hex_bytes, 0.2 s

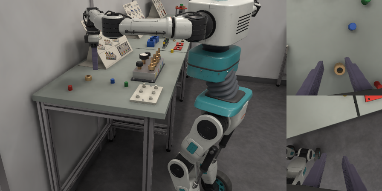R 377 362 1688, 0 100 0, 63 0 78, 40. L -239 455 1302, 0 100 -1, 14 -1 -99, 54. Base. Camera 1390, 1 43 90, 100 -2 0

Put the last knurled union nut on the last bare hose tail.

800800800800800800B0E6AB86B87A7F98036BB94D800800800
